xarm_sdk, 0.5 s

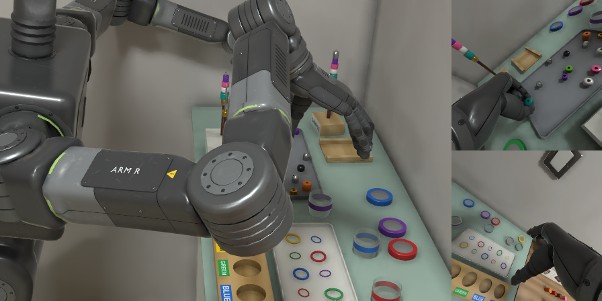R 471 -98 1055, 0 0 -100, 100 0 0, 96, tips 15 -12 123, 21 106 124, 4 106 125, -13 107 122, -28 104 102. L 496 485 781, -4 -17 -99, -97 26 0, 6, tips 15 -31 125, 15 -60 126, 6 -43 74, -9 -40 66, -21 -39 59. Base. Camera 235 -1071 1584, 8 87 -48, 100 -7 4
right.set_servo_cartesian([470.9, -98.2, 1054.6, -179.9, 0.1, 90.0])
right.set_gripper_position(850)
right.move_thumb(14.9, -12.0, 123.1)
right.move_index(21.1, 105.6, 124.2)
right.move_middle(3.9, 106.3, 125.3)
right.move_ring(-12.6, 106.7, 121.6)
right.move_little(-28.2, 104.4, 102.2)
left.set_servo_cartesian([496.4, 484.7, 780.9, -179.8, -9.8, -104.8])
left.set_gripper_position(52)
left.move_thumb(14.8, -31.0, 124.7)
left.move_index(15.4, -60.3, 126.1)
left.move_middle(6.3, -43.4, 73.9)
left.move_ring(-9.5, -40.4, 65.8)
left.move_little(-21.1, -39.0, 59.3)
base.move(0.0, 0.0, 0.0)

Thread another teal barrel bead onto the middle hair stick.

right.set_servo_cartesian([471.0, -98.1, 1054.5, -179.9, 0.1, 89.9])
left.set_servo_cartesian([496.2, 484.7, 782.6, -179.9, -9.9, -104.8])
left.set_gripper_position(0)
left.move_thumb(15.8, -33.8, 123.5)
left.move_index(16.3, -56.2, 124.1)
left.move_middle(6.3, -43.5, 70.5)
left.move_ring(-10.1, -40.4, 62.4)
left.move_little(-21.3, -39.5, 56.4)
base.move(-0.1, -0.1, 0.0)
